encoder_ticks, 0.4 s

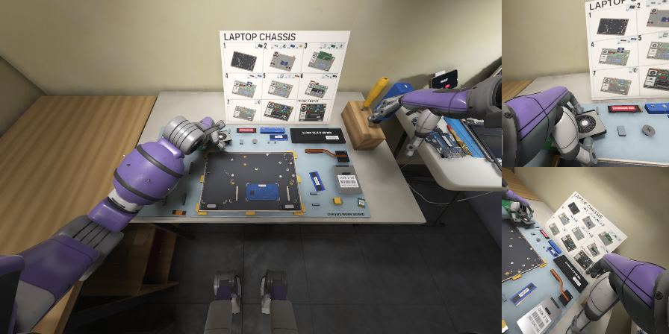R joints 62 97 -40 125 83 -46 16, 429 -334 205, 0 0 -100, 94 33 0, 96, tips 15 -12 123, 21 106 124, 4 106 125, -13 107 122. L joints 48 28 -35 108 11 -70 71, 551 105 41, 16 -38 -91, -93 -37 -1, 31, tips 16 -16 108, 16 -78 109, 6 -45 63, -10 -42 56. Torso joints 408. Base. Head 0 60. Camera 161 0 511, 50 0 -87, 0 -100 0
2757,3156,1591,3474,2989,1527,2225,96,15,-12,123,21,106,124,4,106,125,-13,107,122,2598,2364,1653,3271,2178,1255,2853,31,16,-16,108,16,-78,109,6,-45,63,-10,-42,56,408,0,0,2048,2048,2731

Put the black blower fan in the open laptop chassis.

2757,3156,1591,3474,2988,1527,2225,96,15,-12,123,21,106,124,4,106,125,-13,107,122,2632,2452,1636,3249,2406,1375,2649,16,16,-23,107,17,-70,106,6,-45,63,-10,-43,56,408,0,0,2048,2047,2730
